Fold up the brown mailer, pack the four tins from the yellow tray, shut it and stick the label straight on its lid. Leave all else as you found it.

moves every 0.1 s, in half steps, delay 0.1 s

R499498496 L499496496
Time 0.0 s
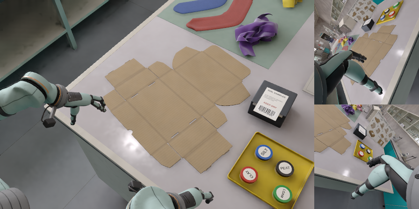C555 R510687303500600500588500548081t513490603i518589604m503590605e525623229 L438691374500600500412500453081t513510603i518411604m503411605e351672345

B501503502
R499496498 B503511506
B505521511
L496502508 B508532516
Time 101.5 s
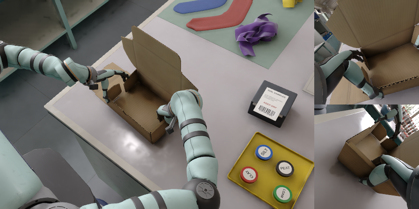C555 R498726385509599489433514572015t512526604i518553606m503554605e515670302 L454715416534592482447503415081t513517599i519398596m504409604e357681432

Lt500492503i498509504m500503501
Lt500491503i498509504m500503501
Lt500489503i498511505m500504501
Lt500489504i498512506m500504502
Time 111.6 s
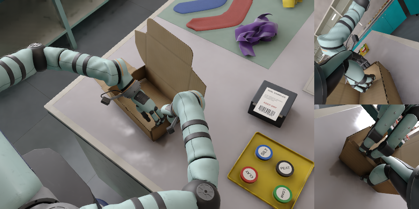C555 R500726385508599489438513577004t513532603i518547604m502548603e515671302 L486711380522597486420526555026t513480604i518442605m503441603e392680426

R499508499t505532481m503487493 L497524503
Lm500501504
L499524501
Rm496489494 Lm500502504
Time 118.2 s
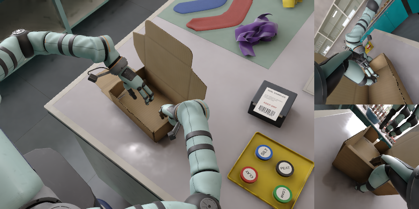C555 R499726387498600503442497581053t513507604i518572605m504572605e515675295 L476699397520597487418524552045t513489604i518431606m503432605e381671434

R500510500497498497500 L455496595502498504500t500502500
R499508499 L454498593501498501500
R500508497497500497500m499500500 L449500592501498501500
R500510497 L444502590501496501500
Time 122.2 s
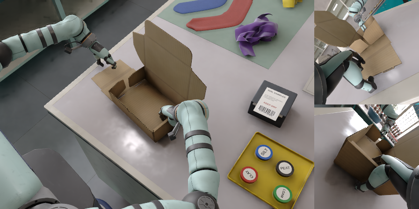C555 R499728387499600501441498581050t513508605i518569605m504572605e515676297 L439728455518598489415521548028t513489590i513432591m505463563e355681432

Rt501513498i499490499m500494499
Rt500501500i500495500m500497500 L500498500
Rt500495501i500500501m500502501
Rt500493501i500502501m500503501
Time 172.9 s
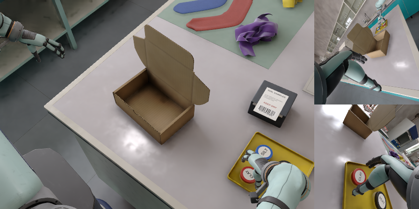C555 R558720337500600503475497597074t512496605i518582605m504583605e519660261 L400683429521598500402521501078t513506605i517415605m504416605e310613402

R499528501t500504500i500495500m500495500
R499510499t500504500i500495500m500495500
Rt500504500i500494500m500495500
Rt500504500i500495500m500495500
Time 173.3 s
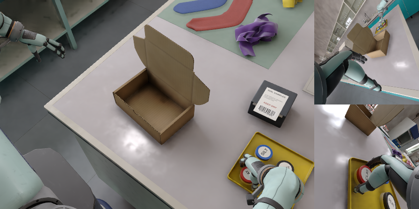C555 R558726338500600503475497597062t513501605i518575605m504576605e519665263 L401683429520598500402520501078t513506605i517415605m504416605e310613402

Rt500504500i500495500m500495500
Rt500504500i500495500m500495500
Rt500504500i500495500m500495500
Rt500504500i500495500m500495500
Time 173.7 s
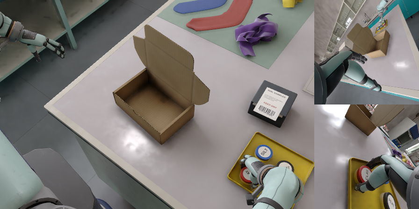C555 R558726338500600503475497597051t513506605i518569605m504570605e519665263 L401683429520598500402520501078t513506605i517415605m504416605e310613402

Rt500504500i501500500m500495500
Rt500501500i500499500m499500500
Rt500508500i500495500m500499500
Rt501515499i499490499m500496499
Rt501520498i499487498m500494499
Rm500494499
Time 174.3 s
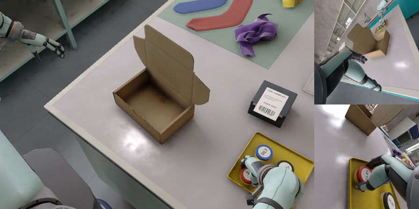C555 R558726338500600503475497597046t513508605i518566605m504568605e519665263 L401683429520598500402520501078t513506605i517415605m504416605e310613402

R499494499t501520497i500486498m500492499
R499484499
R499470499e503480497
R497444500e504466496
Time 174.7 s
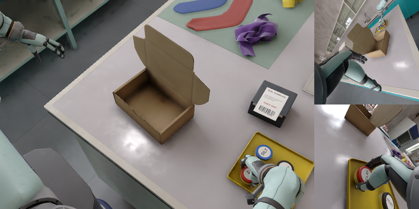C555 R558724338500600503475497597045t513509605i518565605m503567606e519664263 L401683429520598500402520501078t513506605i517415605m504416605e310613402

R497424500
R497446497
R497480497
hold
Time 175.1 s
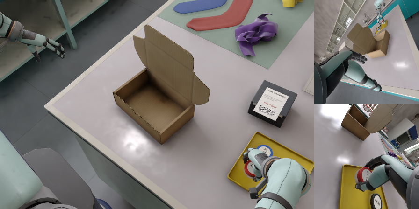C555 R558713338500600503475497597045t513509605i518565605m503567606e519657261 L400683429521598500402521501078t513506605i517415605m504416605e310613402

hold
R471472525
R442446550
R431448559500504500500
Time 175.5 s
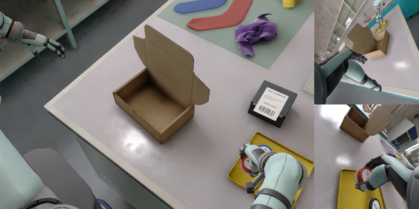C555 R554709342500600503475497597045t513509605i518565605m503567606e519656261 L401683429520598500402520501078t513506605i517415605m504416605e310613402

R428462562500508500500
R426476565501512501500
R424486566501516501500e507482528
R423494565500516500500
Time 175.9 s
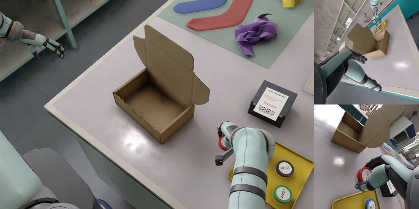C555 R538703356500600503483497598045t513509605i518565605m503567606e520651263 L400683429520598500402520501078t513506605i517415605m504416605e310613402

R420498565500518500500
R419498566501520501500
R419498566503518500500
R420498568503518500500
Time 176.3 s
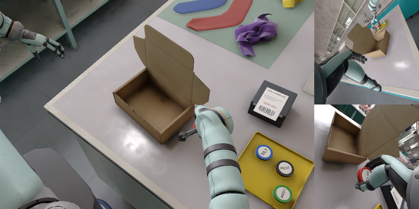C555 R520703371501600503497497600045t513509605i518565605m503567606e522648273 L400683429520598500402520501078t513506605i517415605m504416605e310613402

R420498568501520501500
R420498568500520500500
R420498568500518500500
R420500565500518500500
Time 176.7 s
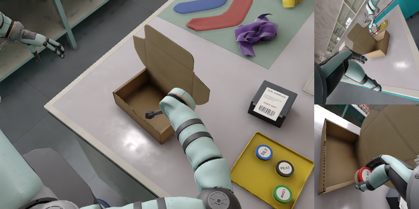C555 R503703387501600503511497599045t513509605i518565605m503567606e521649289 L400683429520598500402520501078t513506605i517415605m504416605e310613402

R420500565501520499500
R422498566503520500500i498488498m501492498
R422498566501520501500
R427506560500518500500
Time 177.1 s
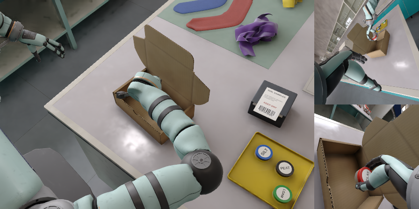C555 R485704402501600503526497597045t513509605i518565605m503567606e515651310 L400683429520598500402520501078t513506605i517415605m504416605e310613402

R434516553501516499500
R446530543503512500500
R459546532501510501500
R478570518e468542528
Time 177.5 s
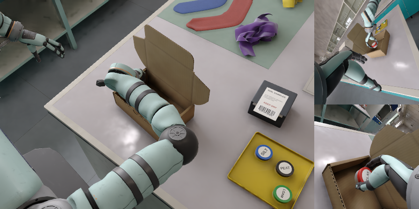C555 R471710414502600503536497593045t513509605i517565605m503567605e505655327 L400683430521598500402521501078t513506605i517415605m504416605e310613402

R494584503e479550513
R501564496 L500496497
R503536494
R501516496501502499500
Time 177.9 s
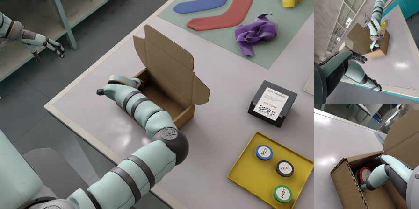C555 R469725416502600503537497593045t513509605i517565605m503567605e500664331 L400683430521598500402521501078t513506605i517415605m504416605e310613402

R500506497
R500502497
hold
hold
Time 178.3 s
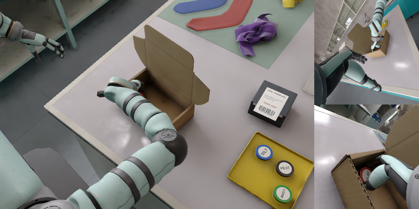C555 R469726416502600503538496592045t512509605i517565605m503567605e499665331 L400683429521598500402521501078t513506605i517415605m504416605e310613402

Rt500510499i500494499m501496499
R501500496t500501500i500500501m500500501
Rt500499500i500501500m500501500
Rt500499500i500501500m500501500
Rt500498500i500502499m500502499
Rt500498500i500503500m500503500
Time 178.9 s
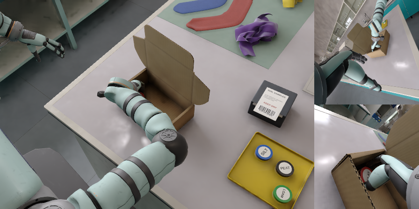C555 R469727416502600503538496592049t512507604i517567606m503569606e499666331 L400683430521598500402521501078t513506605i517415605m504416605e310613402

Rt500492500i500511500m500508500
Rt500488500i500515500m500513500
Ri500513500m500512500
hold
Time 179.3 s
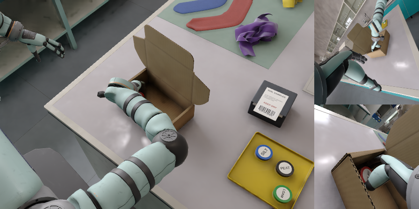C555 R469727415502600503538496592071t512497605i518580606m503580606e499666331 L400683430521598500402521501078t513506605i517415605m504416605e310613402

hold
hold
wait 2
R500494497
R500490497
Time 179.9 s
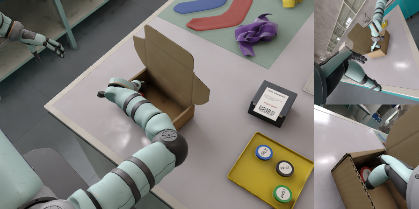C555 R469727415502600503538496592078t512494604i518584606m503584606e499666331 L400683430521598500402521501078t513506605i517415605m504416605e310613402

R500464497
R499422499
R507406490
R518418475
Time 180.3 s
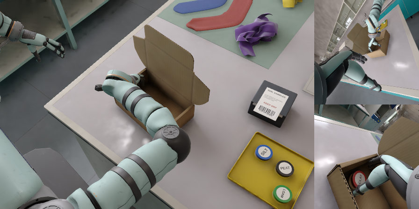C555 R469715415502600503538496592078t512494604i518584606m503584606e501661331 L400683430521598500402521501078t513506605i517415605m504416605e310613402

R534438461e534454464
R549454447
R560472436
R568486424
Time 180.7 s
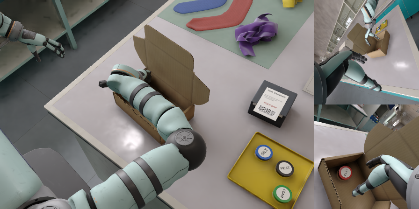C555 R478703406503600504538495592078t512494604i518584606m503584606e508651323 L400683430521598500402521501078t513506605i517415605m504416605e310613402

R574492418
R575494417500500500500
R575494417
R575494417
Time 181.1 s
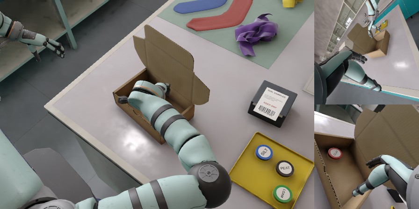C555 R494702389503600504538495592078t512494604i518584606m503584606e518649303 L400683429521598500402521501078t513506605i517415605m504416605e310613402

R575494417
R575494420
R575496420500500500500
R574494418e491476410
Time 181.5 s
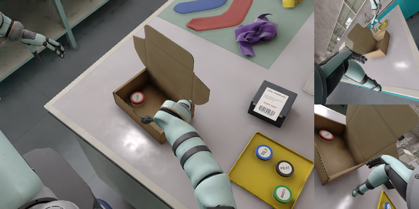C555 R511701372503600504538495592078t512494604i518584606m503584606e522646280 L400683429521598500402521501078t513506605i517415605m504416605e310613402

R575494425e487476420
R580496438500498500500e487484438
R588498450e489488462
R594500464499496501500
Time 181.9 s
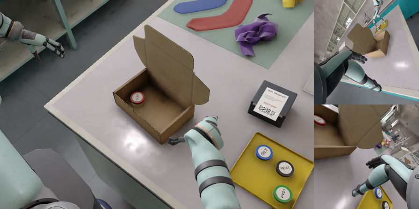C555 R529700357502600505537495593078t512494604i518584606m503584606e519642262 L400683429521598500402521501078t513506605i517415605m504416605e310613402

R598504480499494499500
R602508494499492499500
R599516500499492499500
R596528500499492499500
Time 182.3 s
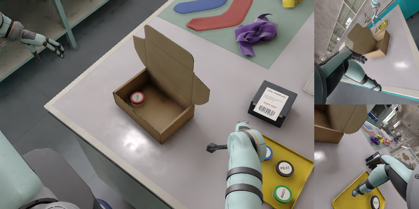C555 R551702353501600504532496595078t512494604i518584606m503584606e519643261 L400683429521598500402521501078t513506605i517415605m504416605e310613402

R591540500499492499500
R581558502499494499500
R558552500500496497500
R523526499
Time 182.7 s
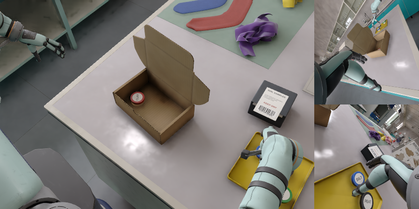C555 R571713354500600503527497596078t512494604i518584606m503584606e521654272 L401683429520598500402520501078t513506605i517415605m504416605e310613402

hold
R496496499
hold
R500516506t501505500i500497500m500496500
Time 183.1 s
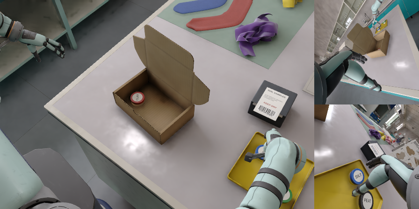C555 R572714354502600503527496596078t512494604i518584606m503584606e521657275 L400683429521598500402521501078t513506605i517415605m504416605e310613402

R502550516500498500500
R502558516t500504500i500497500m500496500
R500540506500500500500t500504500i500497500m500496500
R499518499t500504500m500496500
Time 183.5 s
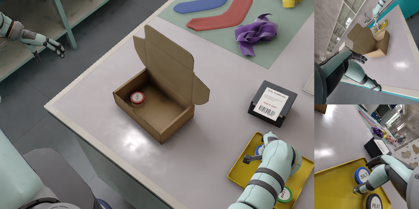C555 R573724356501600503526497596069t513499605i517581606m503580606e521663279 L401683430520598500402520501078t513506605i517415605m504416605e310613402

Rt500504500i500498500m500496500
R497498497t500504500i500498500m500495500
Rt500504500m500495500
Rt500504500i500498500m500495500
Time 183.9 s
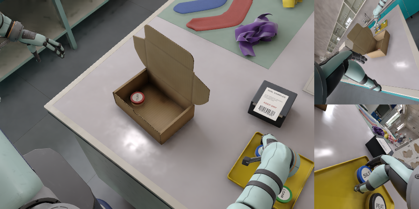C555 R573726356501600503526497596060t513504605i517577606m503575606e520665280 L400683429521598500402521501078t513506605i517415605m504416605e310613402

Rt500504500m500495500
Rt500504500i500498500m500495500
Rt500504500m500495500
Rt500499500i500498500m500499500
R499496499
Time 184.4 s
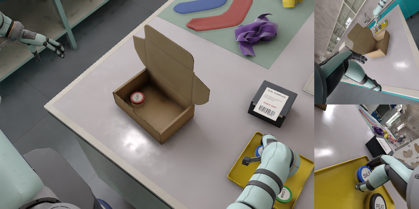C555 R573726356501600503526497596052t513508605i517575606m503569606e520665280 L400683429520598500402520501078t513506605i517415605m504416605e310613402

Ri500498500
hold
Ri500498500
hold
R499490499i501498500
R499478499i501498500
R499456499i500498500
